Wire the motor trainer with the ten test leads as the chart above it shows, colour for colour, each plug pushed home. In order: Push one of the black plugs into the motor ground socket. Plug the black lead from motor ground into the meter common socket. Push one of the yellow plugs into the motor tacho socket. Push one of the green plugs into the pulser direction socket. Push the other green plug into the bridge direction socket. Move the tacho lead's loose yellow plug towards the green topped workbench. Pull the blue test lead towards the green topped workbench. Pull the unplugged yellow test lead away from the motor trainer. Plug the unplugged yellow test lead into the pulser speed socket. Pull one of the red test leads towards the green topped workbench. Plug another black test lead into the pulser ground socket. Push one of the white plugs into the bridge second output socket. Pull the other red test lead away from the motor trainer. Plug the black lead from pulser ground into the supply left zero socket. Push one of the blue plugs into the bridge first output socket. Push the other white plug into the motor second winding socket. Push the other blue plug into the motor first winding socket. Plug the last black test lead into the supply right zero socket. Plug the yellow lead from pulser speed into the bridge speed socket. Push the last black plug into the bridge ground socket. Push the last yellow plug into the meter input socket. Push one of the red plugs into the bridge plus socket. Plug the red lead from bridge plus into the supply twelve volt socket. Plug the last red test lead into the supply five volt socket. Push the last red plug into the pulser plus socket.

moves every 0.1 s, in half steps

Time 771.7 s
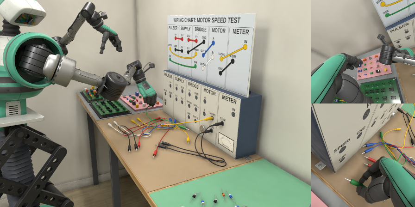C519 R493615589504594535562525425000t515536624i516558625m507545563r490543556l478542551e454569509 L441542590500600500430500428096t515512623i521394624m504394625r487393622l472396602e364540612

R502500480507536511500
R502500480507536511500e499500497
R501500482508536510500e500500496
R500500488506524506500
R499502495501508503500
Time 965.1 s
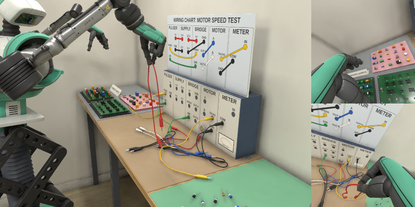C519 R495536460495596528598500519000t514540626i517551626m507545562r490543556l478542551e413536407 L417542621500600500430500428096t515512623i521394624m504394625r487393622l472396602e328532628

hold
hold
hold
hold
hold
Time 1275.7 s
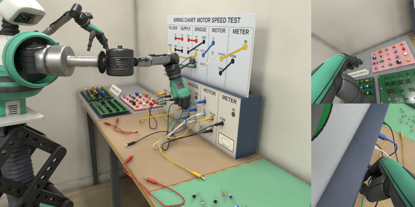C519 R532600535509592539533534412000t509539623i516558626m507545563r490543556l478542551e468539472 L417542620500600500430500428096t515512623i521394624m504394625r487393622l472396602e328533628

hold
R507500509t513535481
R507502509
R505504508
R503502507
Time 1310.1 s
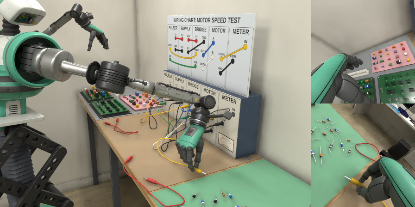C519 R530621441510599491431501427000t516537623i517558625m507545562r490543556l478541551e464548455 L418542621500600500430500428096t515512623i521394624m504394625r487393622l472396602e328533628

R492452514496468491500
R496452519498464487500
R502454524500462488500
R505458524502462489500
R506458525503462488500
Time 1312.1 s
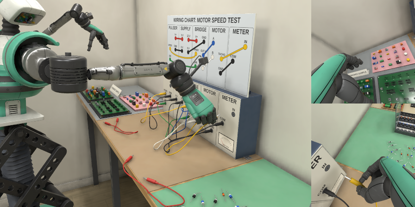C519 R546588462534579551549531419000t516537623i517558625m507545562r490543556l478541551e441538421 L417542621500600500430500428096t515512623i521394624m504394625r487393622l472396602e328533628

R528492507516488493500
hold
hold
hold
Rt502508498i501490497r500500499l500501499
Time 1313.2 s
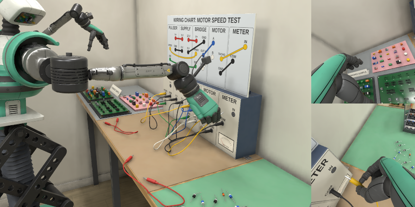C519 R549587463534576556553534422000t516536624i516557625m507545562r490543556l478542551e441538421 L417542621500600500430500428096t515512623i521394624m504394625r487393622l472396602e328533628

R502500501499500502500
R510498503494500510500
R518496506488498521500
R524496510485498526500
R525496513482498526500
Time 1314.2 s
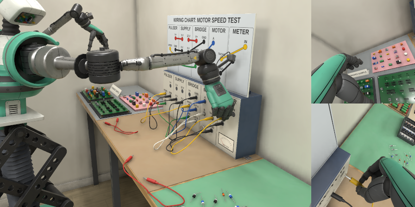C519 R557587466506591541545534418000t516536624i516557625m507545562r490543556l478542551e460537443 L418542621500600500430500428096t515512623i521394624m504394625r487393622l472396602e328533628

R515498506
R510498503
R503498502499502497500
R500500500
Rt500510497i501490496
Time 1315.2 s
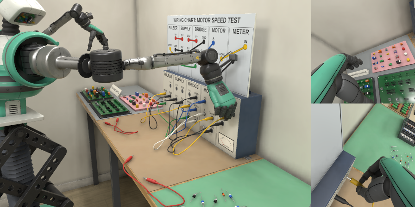C519 R559587467507591541544534417000t515536624i516557625m507545562r490543556l478542551e461537447 L417542621500600500430500428096t515512623i521394624m504394625r487393622l472396602e328533628

R501502503506510494500
R498504503507512492500
R499504506506510494500
R500504504502506497500
Rt503509497
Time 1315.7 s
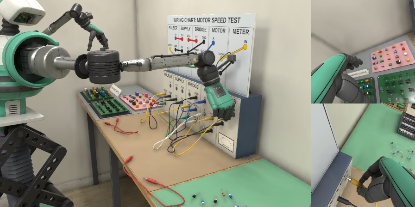C519 R559588467515589543539535415000t515537624i516558625m507545562r490543556l478542551e460537444 L417542620500600500430500428096t515512623i521394624m504394625r487393622l472396602e328533628

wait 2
Rt503508498i502491497
R502502504t503506499i501493498
R504502505t502504499i501495498m500500502r500500501l501499501
R506502506t502504499i500496499m500499503r500499502l501499502
R506502506t502503499i501497499m500499504r500499503l501499503
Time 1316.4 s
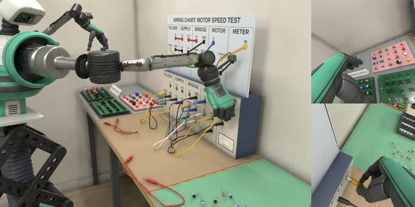C519 R560588468515589543539535415000t515536624i516558625m507544565r490542557l479541552e460537445 L417542620500600500430500428096t515512623i521394624m504394625r487393622l472396602e328533628

R508502507m499499504r500499503l500499503
Rt501502499i500497499r500499503l500499503
Rt501502500m500500503r500499503
Rl501499502
Ri500497500m500500502r500500502
Rt502504499i501495499m500500502l500500502
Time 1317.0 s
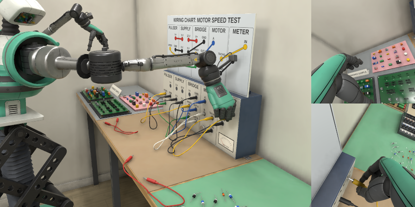C519 R560588468515589543539535415001t515536625i516559625m507544569r490541562l479540556e461538446 L417542620500600500430500428096t515512623i521394624m504394625r487393622l472396602e328533628

R502498501498500503500t502513496i502487496m500500501l500500501
R503496499496502507500t503522491i504477490m500500498r500500498l500501498
R503492499495504509500t504528488i505473487m500500497
R503490499497504510500m500500497r500500497
R505490503498502508500i502472486m500500497r500500497l500501498
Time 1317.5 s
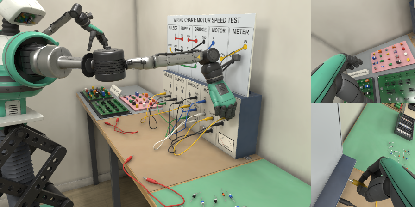C519 R561587468510591540535535413000t514538624i517558625m507544567r490541560l479541554e463537450 L417542621500600500430500428096t515512623i521394624m504394625r487393622l472396602e328533628

R507492504497502505500t505526488m500500497l500501498
R510496503m500500497r499501497l500501498
R509496505
R510498506t506526488m500501498l500500498
R510500506
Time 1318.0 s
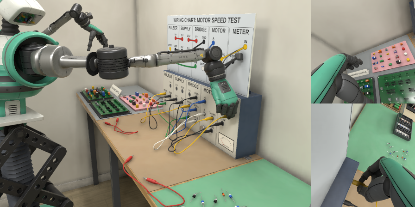C519 R562586468509592539533534412000t514538624i517558625m507544563r490542557l478542552e465536456 L417542620500600500430500428096t515512623i521394624m504394625r487393622l472396602e328533628

R507502504
R504504505t507526488r500501499
hold
hold
R504504505
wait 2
R502504504t506520492i503479491
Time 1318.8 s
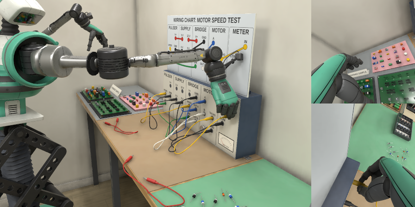C519 R562586468509592539533534412000t514538624i517558625m507545563r490543556l478541551e465537456 L417542620500600500430500428096t515512623i521394624m504394625r487393622l472396602e328533628

R501504503501498498500t502507498i501493498
R496504500501494498500t500499500i501500500
R490504497501488498500t500499500i501501500
R485504494501486498500t500498500i500501500
R483502490501486498500i500501500
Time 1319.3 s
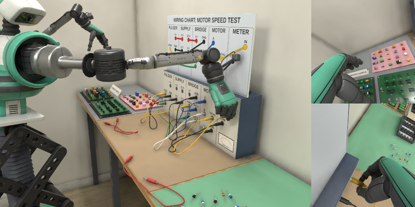C519 R561587468508591540540534415002t514536624i517560626m507545563r490543556l478541551e463537451 L418542621500600500430500428096t515512623i521394624m504394625r487393622l472396602e328533628

R485498491501488498500
R488498493501492498500
R495498497503496499500t500498500m500499503r500499502l500499502
Ri499500499m500499507r500499504l500499503
R500500500m500498507r500497505l501498506
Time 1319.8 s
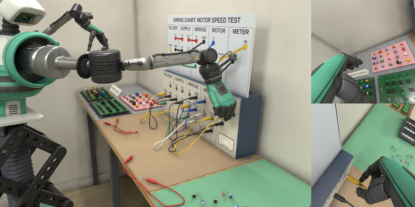C519 R558587467506591542545535418004t514533624i517561625m507543568r490542559l478540553e461537446 L417542621500600500430500428096t515512623i521394624m504394625r487393622l472396602e328533628

Ri499500500m500500507r500499506l501500504
Rt501502500i500498500m499500505r500499507l501499506
Rt501504500i500496500r500500505
Rt501504500i500495500
Rt500504500i500496500
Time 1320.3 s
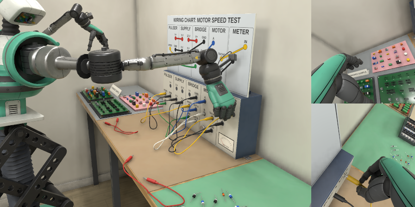C519 R558587467506591542545535418000t515537624i516557626m506543574r490540566l479539560e461537445 L417542621500600500430500428096t515512623i521394624m504394625r487393622l472396602e328533628

Rt500504500i500495500
Rt500500499i500498500
Rt501509497i502490496m500500499r500500498l500500498
Rt502518492i503481491m501500497r500500497
Rt503525490i505475488l501500497
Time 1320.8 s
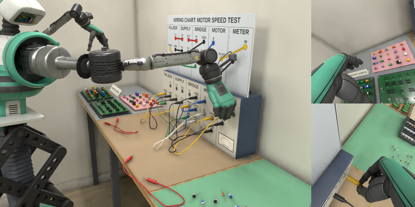C519 R558587467506591542545535418000t515538624i516554625m506543572r490540564l478539558e461537445 L417542621500600500430500428096t515512623i521394624m504394625r487393622l472396602e328533628

R502498501t503525489m500500497r500500497l501501497
Ri505476488m500500497r500500497
R504498505t503525489i505475487m500500497l501501498
R508496507t503526488i505474486m500500497r500500497l500500498
R513496510m500500497l500500498
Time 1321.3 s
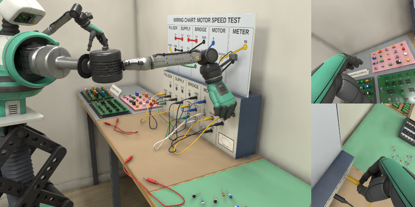C519 R559587467506591542545535418000t515539624i516555625m506543568r490540561l479540555e461537446 L417542620500600500430500428096t515512623i521394624m504394625r487393622l472396602e328533628

R513496513m500500497r500501497l500500498
R514496515m500500497l500501498
R516496516
R516496516m500501498r500501498l500501498
R514496515
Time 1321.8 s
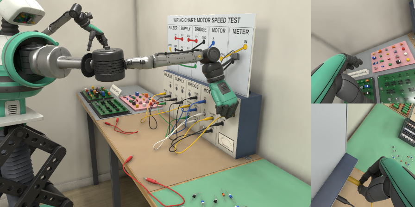C519 R560586467506591541544535417000t513539623i516555625m507544564r490541557l478541552e463537450 L417542620500600500430501428096t515512623i521394624m504394625r487393622l472396602e328533628

hold
Rm500501499r499501499
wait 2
R506498510t505523490i505476488m500500501r500501501l500500501
R500498504t503511496i502488495m500500503r500499504l500500503
R496500500t502496500i500502499m500497507r500498508l501498507
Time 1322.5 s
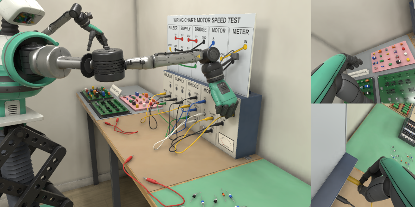C519 R560586467506591541544535417000t513539623i516556625m507545564r490542557l478541552e463537449 L417542620500600500430500428096t515512623i521394624m504394625r487393622l472396602e328533628

R494498499t501491501i499507500m500498509r500499505l501499505
R491494495t501490501i499507500
R489488491t501493501i499507500m500501505r500500502l500500502
R486480485t501498500i500502500
R484474484500498500500r500500502
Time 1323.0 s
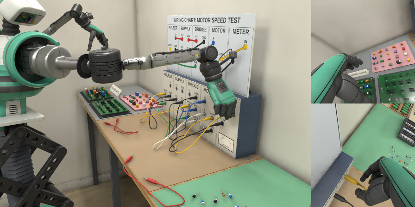C519 R558584466506591542545535418009t515530624i515564625m507544574r490541564l478540558e461537445 L417542621500600500430500428096t515512623i521394624m504394625r487393622l472396602e328533628

R475470480498494499500t500501500r500500502l500500501
R465474477496486500500
R462488475496474500500l501499501
R462506475496464500500
R462522475494454499500
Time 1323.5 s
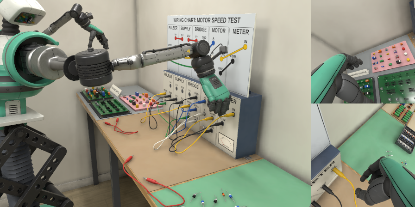C519 R550580460501592539558532425008t515531624i516563625m507544574r490541566l479539560e454536434 L417542621500600500430500428096t515512623i521394624m504394625r487393622l472396602e328533628

R461530472489448498500
R459532471490446497500e456510453 Le500502500
R457534470491446495500
R456534469494444494500
R456534469494444494500
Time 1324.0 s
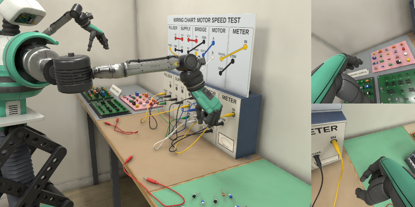C519 R539589452488595529588524458007t515531624i516563625m507544574r490541566l479539560e442538422 L417542621500600500430500428096t515512623i521394624m504394625r487393622l472396602e328533628

R456532469494444494500
R455532471493444491500e452512467
R454530468494444490500e453516470
R453530470496444491500
R452530467498446492500
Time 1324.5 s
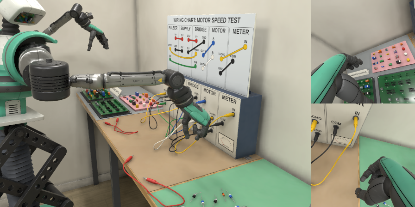C519 R528596445484597517599516499007t515531624i516563625m507544574r490541566l479539560e430541413 L417542621500600500430500428096t515512623i521394624m504394625r487393622l472396602e328532628

R454530468498444492500
R454528468499444490500
R452528467500444488500
R451530466502444489500e465532488
R452528467502444489500e473536495
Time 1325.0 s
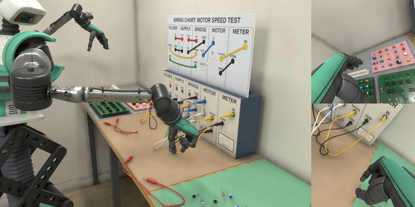C519 R515605436487599508586507550007t515531624i516563625m507544574r490541566l479539560e419546409 L417542621500600500430500428096t515512623i521394624m504394625r487393622l472396602e328533628

R456526469501446491500e478534498
R459524471502450492500
R463524473504456493500
R468522476503464495500
R475532483502478497500
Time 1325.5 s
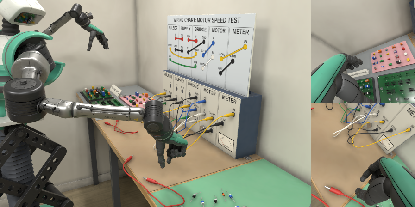C519 R505611429492599506562501579007t515531624i516563625m507544574r490541566l479539560e415553409 L417542621500600500430500428096t515512623i521394624m504394625r487393622l472396602e328533628

R484542488
R492532493
hold
R500502500
hold
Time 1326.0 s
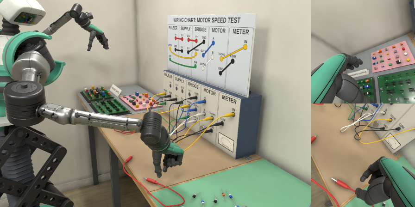C519 R502618427492600506557500582007t515531624i516563625m507544574r490541566l479539560e415555410 L417542621500600500430500428096t515512623i521394624m504394625r487393622l472396602e328533628

R496500502
R483510509
R470522512
R468534511501500503500
R474538508
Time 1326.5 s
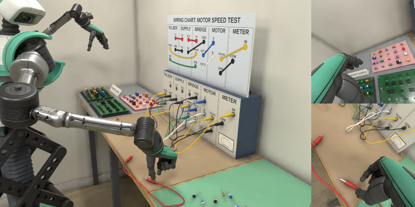C519 R497623429491599506557500582007t515531624i516563625m507544574r490541566l479539560e411556409 L417542621500600500430500428096t515512623i521394624m504394625r487393622l472396602e328533628

R488536504
R496528502
R500514500
hold
R498502499t500501500
Rt500506499i500494499m500500498r500500499l500500499
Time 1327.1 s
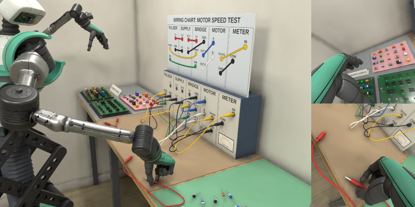C519 R496627430491599506557500582007t515531624i515563625m507544574r490541566l479539560e410557409 L417542621500600500430500428096t515512623i521394624m504394625r487393622l472396602e328533628

Rt501511497i502489497m500500497r500500497l500500497
Rt501511497m500500497l501500497
R501502498i501493498m500500497r500500497
Rt500504499i500496499m500500497r500500497l501501497
Rm500500497
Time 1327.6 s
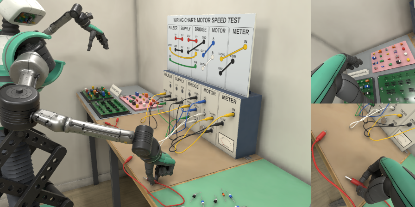C519 R496628430491599506557500582000t516536623i516558624m507544570r490540562l479539556e411557409 L417542621500600500430500428096t515512623i521394624m504394625r487393622l472396602e328533628

Rm500500497r500500497
Rm500500497r500501497l500500498
hold
Rt500505499m500500497r500501498l500501498
hold
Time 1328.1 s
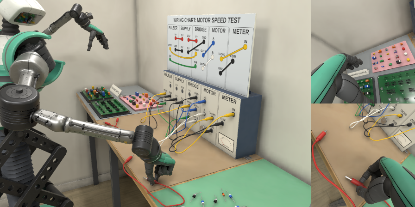C519 R496628430491599506557500582000t516536623i516558624m507544565r490541558l479540552e411557409 L417542621500600500430500428096t515512623i521394624m504394625r487393622l472396602e328533628

hold
R500500500t500507498i501493498m500501498r500501498l500501499
hold
R500498500t501508498i501492498
R500496500r499501499
R500494500
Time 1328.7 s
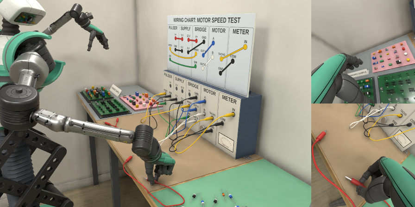C519 R496627430491599506557500582000t515537624i516558625m507545563r490542556l478542551e410557409 L417542621500600500430500428096t515512623i521394624m504394625r487393622l472396602e328533628

R500492500
R500488500t501509497i502491497
R501482503500504500500
R500474516502514501500
R500470531503524502500
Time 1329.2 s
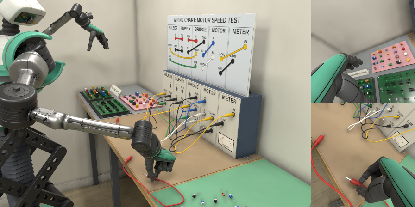C519 R496624431491599507560500580000t516537624i517558625m507545563r489543556l478542551e409556408 L418542621500600500430500428096t515512623i521394624m504394625r487393622l472396602e328533628

R500466547504532505500
R504464560504534505500
R508464572505532503500e491482495
R512464582505530503500
R513464584505528503500
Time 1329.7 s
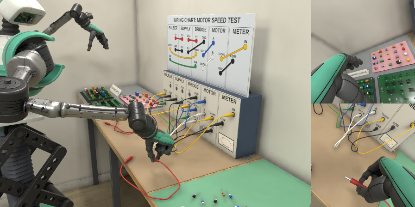C519 R498615447490599513579500561000t516537624i517558625m507545563r489543556l478542551e406550407 L417542621500600500430500428096t515512623i521394624m504394625r487393622l472396602e328532628

R512464586505528503500
R512464586505530503500
R513464584506532501500e528472503
R510462581508534502500e527482505
R509460575510536503500e526492506
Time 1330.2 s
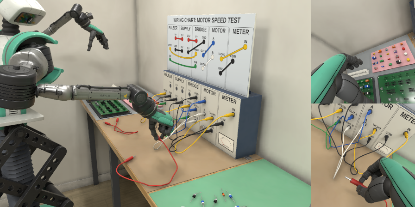C519 R501606466492598519591499541000t516537624i517558625m507545563r489543556l478542551e412543407 L417542621500600500430500428096t515512623i521394624m504394625r487393622l472396602e328533628

R507460570510538503500
R506462564511538502500
R506460564511538502500
R505462561511538504500
R507462562511536504500
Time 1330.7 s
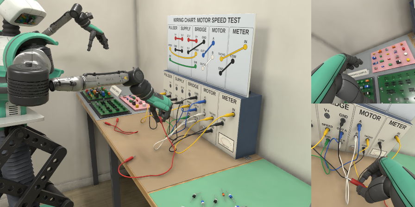C519 R503596484498596529600500510000t516537624i517558625m507545563r489543556l478542551e420542409 L417542621500600500430500428096t515512623i521394624m504394625r487393622l472396602e328533628

R507464562511536502500
R504466563511538502500
R505470561511538502500
R506478560511536502500
R508484556509536501500t502508498
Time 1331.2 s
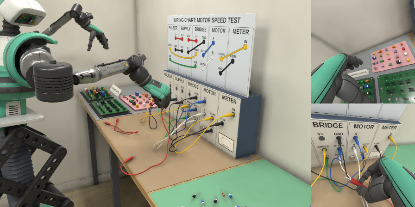C519 R505587502508592538597503475000t516537624i517558625m507545563r489543556l478542551e434542416 L417542621500600500430500428096t515512623i521394624m504394625r487393622l472396602e328533628

R508488553507538500500
R508490553508538498500
R507490555508538498500
R507492555508538498500
R509494552508538498500e558482567
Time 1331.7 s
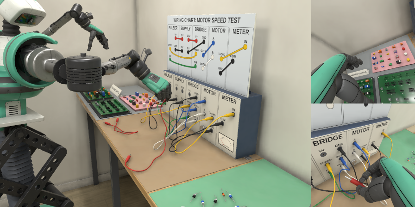C519 R508585516522589540583504445000t516537624i517558625m507545563r489543556l478542551e451539430 L417542621500600500430500428096t515512623i521394624m504394625r487393622l472396602e328533628

R513498548508536498500e553480567
R523506539508536495500e544482566
R531514530508536495500
R534518525508536495500
R532516521507532497500
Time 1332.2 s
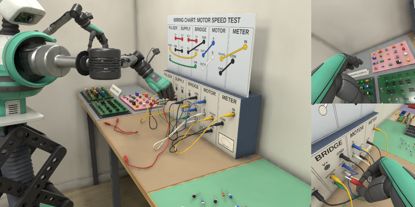C519 R515586525537586536562507421000t516537624i517558625m507545563r489543556l478542551e461535447 L417542621500600500430500428096t515512623i521394624m504394625r487393622l472396602e328532628

R520510514504520498500
R507502504501508498500
hold
R498498499
R502500501501500503500
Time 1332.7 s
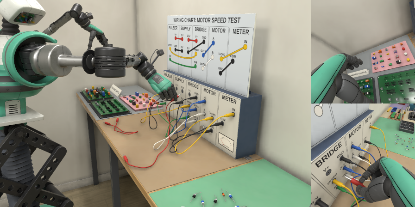C519 R518588527541585534554507416000t516537624i517558625m507545563r489543556l478542551e463535452 L417542621500600500430500428096t515512623i521394624m504394625r487393622l472396602e328532628

R510498506502504515500
R517496510504506528500
R521494515505506535500
R521494515506506536500
R523494516508506537500
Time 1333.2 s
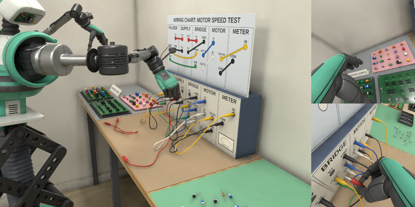C519 R521587530523591536547522415000t516537624i517558625m507545563r489543556l478542551e465534457 L417542621500600500430500428096t515512623i521394624m504394625r487393622l472396602e328532628

R523494516510506534500e508488533
R523496516508504526500
R525496517504502512500
R524498514
R519498511500500500500t502509497
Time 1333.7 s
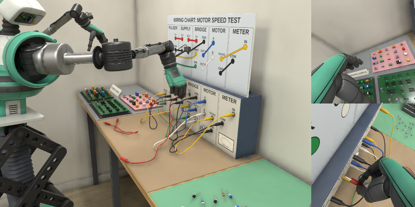C519 R527587534507591540539535415000t516537624i517558625m507545563r489543556l478542551e467533465 L417542621500600500430500428096t515512623i521394624m504394625r487393622l472396602e328533628

hold
hold
R501500498
hold
hold
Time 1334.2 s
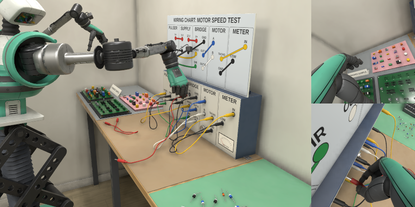C519 R528587535507591540539535415000t517537624i517558625m507545563r489543556l478542551e467533467 L417542621500600500430500428096t515512623i521394624m504394625r487393622l472396602e328533628

hold
R502498501
hold
R502500501502502497500
R501502503505504491500
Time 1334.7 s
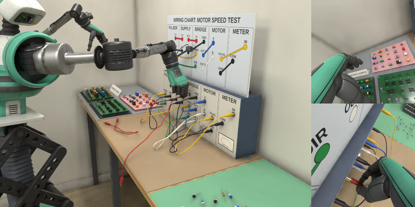C519 R528587535508591541539535415000t516537624i517558625m507545563r489543556l478542551e467533467 L417542621500600500430500428096t515512623i521394624m504394625r487393622l472396602e328533628

R501506503506504490500
R501506503506504490500
hold
hold
hold
